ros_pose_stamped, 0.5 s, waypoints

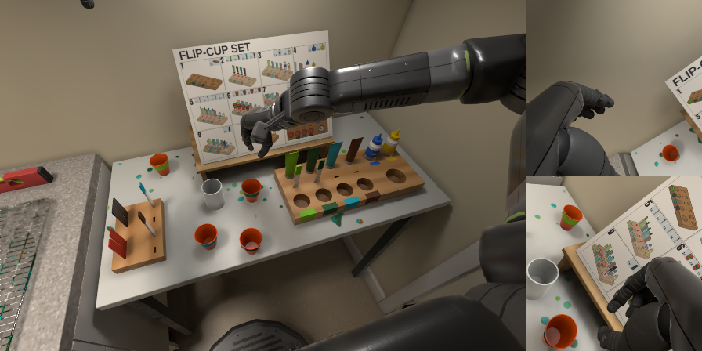R 478 -131 203, 5 4 -100, 87 50 6, 8, tips 15 30 124, 16 63 125, 6 44 74, -10 40 66, -22 39 59. L 582 91 513, 0 0 -100, -100 0 0, 96, tips 15 12 123, 21 -106 124, 4 -106 125, -13 -107 122, -28 -104 102. Base. Head -17 50. Camera 71 -24 617, 61 -19 -77, -29 -96 0
right_pose: {position: {x: 0.4778, y: -0.1311, z: 0.2035}, orientation: {x: 0.500, y: 0.865, z: 0.028, w: 0.012}}
right_gripper: {position: 0.0081}
right_thumb: {thumb_x: 0.0149, thumb_y: 0.0301, thumb_z: 0.1239}
right_index: {index_x: 0.0157, index_y: 0.0628, index_z: 0.1253}
right_middle: {middle_x: 0.0064, middle_y: 0.0438, middle_z: 0.0745}
right_ring: {ring_x: -0.0102, ring_y: 0.0404, ring_z: 0.0661}
right_little: {little_x: -0.0217, little_y: 0.0391, little_z: 0.0592}
left_pose: {position: {x: 0.5822, y: 0.0914, z: 0.5133}, orientation: {x: -0.707, y: 0.707, z: 0.000, w: 0.000}}
left_gripper: {position: 0.0960}
left_thumb: {thumb_x: 0.0151, thumb_y: 0.0120, thumb_z: 0.1231}
left_index: {index_x: 0.0211, index_y: -0.1056, index_z: 0.1242}
left_middle: {middle_x: 0.0040, middle_y: -0.1062, middle_z: 0.1253}
left_ring: {ring_x: -0.0125, ring_y: -0.1069, ring_z: 0.1215}
left_little: {little_x: -0.0281, little_y: -0.1044, little_z: 0.1022}
base: {forward: 0.0000, left: 0.0000, turn_left: 0.000}
head: {pan: -0.298, tilt: 0.872}

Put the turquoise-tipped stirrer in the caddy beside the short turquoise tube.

right_pose: {position: {x: 0.4953, y: -0.0056, z: 0.2047}, orientation: {x: 0.335, y: 0.941, z: 0.031, w: 0.008}}
right_gripper: {position: 0.0084}
right_thumb: {thumb_x: 0.0150, thumb_y: 0.0299, thumb_z: 0.1239}
right_index: {index_x: 0.0156, index_y: 0.0630, index_z: 0.1253}
right_middle: {middle_x: 0.0057, middle_y: 0.0437, middle_z: 0.0746}
right_ring: {ring_x: -0.0103, ring_y: 0.0400, ring_z: 0.0657}
right_little: {little_x: -0.0214, little_y: 0.0391, little_z: 0.0594}
left_pose: {position: {x: 0.5825, y: 0.0923, z: 0.5129}, orientation: {x: -0.707, y: 0.707, z: 0.001, w: 0.000}}
head: {pan: -0.297, tilt: 0.870}
